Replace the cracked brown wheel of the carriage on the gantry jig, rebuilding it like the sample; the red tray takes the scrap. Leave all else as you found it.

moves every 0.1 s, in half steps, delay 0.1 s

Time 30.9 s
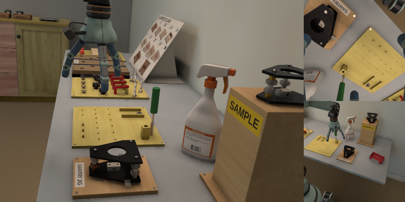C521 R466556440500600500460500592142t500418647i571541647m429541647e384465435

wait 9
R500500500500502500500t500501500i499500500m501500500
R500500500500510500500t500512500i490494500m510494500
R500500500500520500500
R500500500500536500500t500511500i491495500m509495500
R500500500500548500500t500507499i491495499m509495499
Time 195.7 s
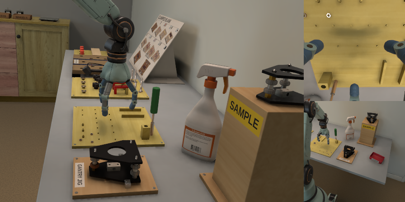C521 R474590479500600501530499595106t500438647i553530647m448530647e412481441

R520490401t500500499i500500499
R520490399t500505500i496497500m505498500
R520490399t500503500i501500500m500501500
R518490401
R518488401m497501500
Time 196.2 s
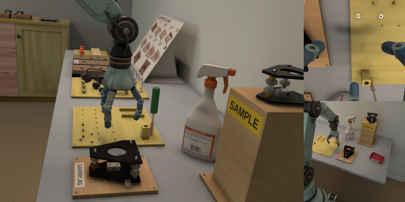C521 R480588451500600500530499595098t500441647i549528647m452528647e411477431

R520488401i501501500
R520490403
R516492411
R513494425
R510494446
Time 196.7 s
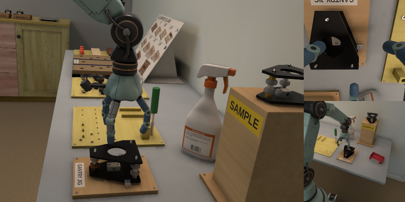C521 R485585425500600500530500595101t500441646i551529647m449529647e412476422

R509496466
R503498484
hold
R500500500
hold
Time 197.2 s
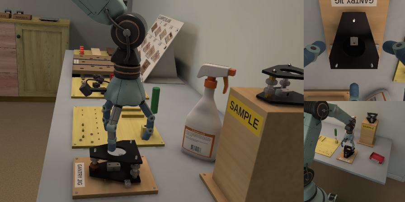C521 R487584416500600500530500595101t500441646i551529647m449529647e413477419

R500502500
R498512500
R498526498
R498534498
R498536498
R498530500
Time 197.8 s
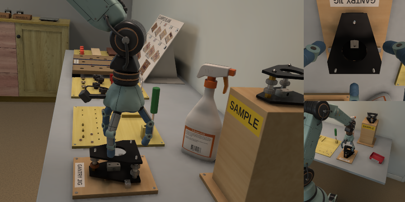C521 R487589416500600500530500595101t500441646i551529647m449529647e415478419

R500522500
R500514500
hold
hold
Rt500506500i495497500m505498500
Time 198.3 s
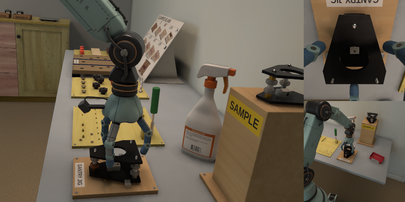C521 R486594416500600500530500595101t500441646i551529647m449529647e417480419

Ri491495500m509495500
hold
Ri496498500m504498500
Ri501500500m499501500
Rt500504500i491495499m509495499
Rt500519498i472484494m528484494
Rt500533493i456475483m544475483
Rt500534492i455474481m545474481
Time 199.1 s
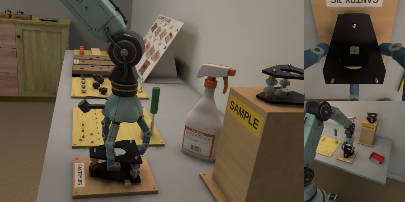C521 R486594416500600500530500595087t500448646i544525647m455526647e417480419

Rt500530493i460477484m540477485
Rt500526495i464480488m535480489
Rt500522497i469482491m531482492
Rt500519498i472483493m528484493
Rt500517498i474484494m526485494
Rt500516498i475485494m525486494
R500498498m525486495
R500492498t500517498
R500484498m526486494
R500480498
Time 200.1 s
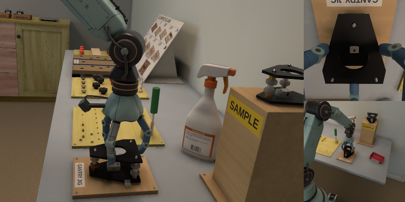C521 R486593416500600500530500595086t500448646i544525647m456525647e417479419

R500478500
R498472504
R497466516500498500500
R490478544500494500500t500518498i473485494
R483496573500488502500
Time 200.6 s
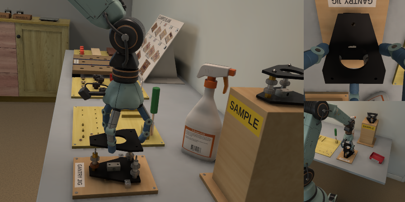C521 R486586418500600500529500596086t500448647i544525647m456525647e413477420

R482506587500486500500
R480510593502486500500
R478510593502486500500t500519497i473484493m527485493
R480510591500486500500
R482510591500486500500
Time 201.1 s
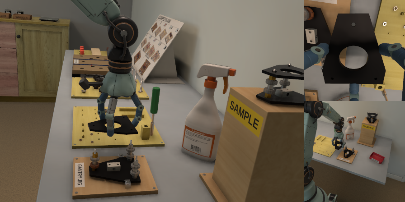C521 R480588442500600500517500599086t500448647i544525647m456525646e410476427

R482512591502484502500
R490512591502484502500
R498512594502486500500i473485493m526486494
R508512592500486500500
R518510591500484500500
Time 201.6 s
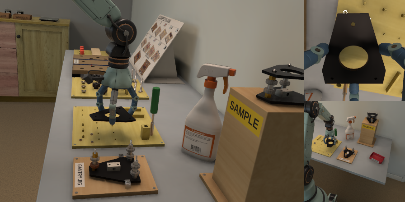C521 R477591468500600500503500600086t500448646i544524647m457525646e412479436

R524512591502484500500
R526512589502486500500
R528510589502486500500
R528512589502486500500
R526512589502486498500
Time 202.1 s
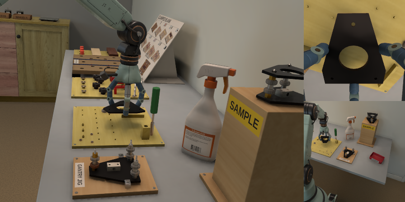C521 R484594493499600500488500599086t500448646i544524647m457525646e420491449

R526514585502486498500
R519522565500490500500
R512532542500494500500
R507532518
R502526504
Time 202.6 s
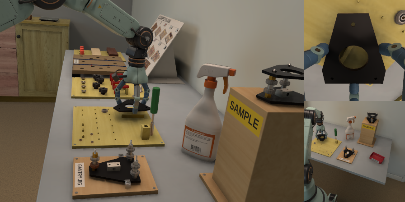C521 R489600511500600499479501598086t500448646i544524647m457525646e426506460

R500514500
hold
hold
hold
R500506498
R500512498
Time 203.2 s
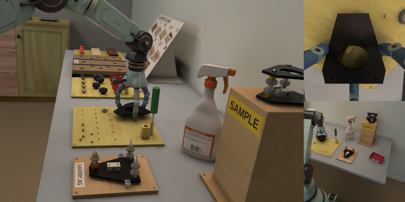C521 R489603511500600500479500598086t500448646i544524647m457525646e427508461

R500512500
R500508500
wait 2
Rt500514499i480489497m520489497
Rt500505500i493496500m507496500
Rt500499500i501500500m499501500
Rt500497500i503502500m497502500
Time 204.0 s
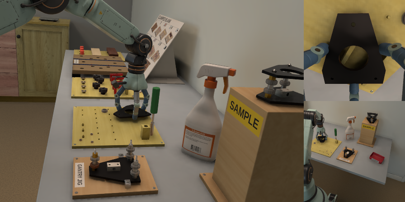C521 R489605510500600500479500598088t500447647i545525647m455525647e427509461

Rt500496500i503502500m497502500
hold
Rt500499500i502501500m497501500
Ri501501500m498501500
R500498500i501501500
R500488500
R500474496
R495466476
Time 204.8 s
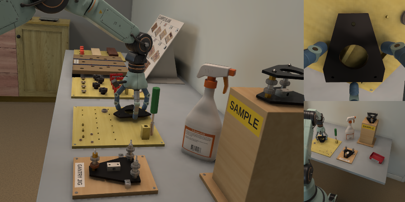C521 R489604510500600500479500598096t500444647i548527647m451527647e427508461

R490466448
R487474422
R484482405t500506500i495498500m505498500
R482486397t500512500i490495500m510495500
R480486395t500512500i490495499m510495499
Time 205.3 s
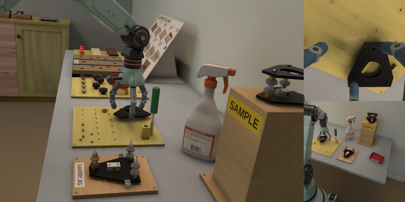C521 R486597492500600500479500598091t500446647i547527647m453527647e423495451

R480486399t500511495i490494495m510494495
R482486397t500511491i490494490m510494490
R482488397t500511488i489493487m512493487
R482488397t500513490i490494490m510494490
R482486399i491495494m510494494
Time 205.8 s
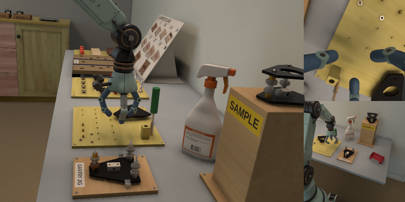C521 R481593463500600501479499598052t500466637i529517636m471517636e416482437

R482486397i491495498m509495498
R482486399i490495500m509495500
R482486399t500502500i496498500m504498500
R482488399t500505500i496498500m504498500
R482488399t500507500
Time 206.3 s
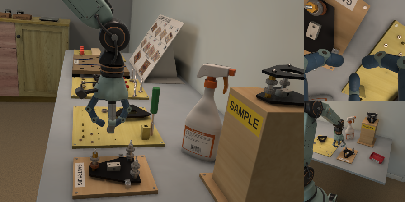C521 R476590435500600501479499598030t500474633i518511633m482511633e408475426

R482488407t500505500
R485490423t500504500
R492492444t500501499i497498499m503498499
R494496464t500504497i492495496m508496496
R497498482t500501499i497498499m502499499
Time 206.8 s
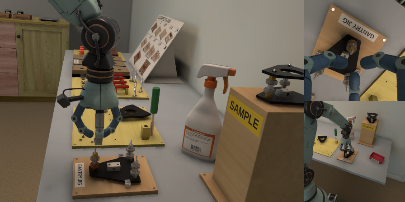C521 R472587414500600500479500598021t500480632i516509632m485509632e404471419

Rt500501501i502501501m498501501
hold
hold
R500506500500512500500
R500514500500526500500
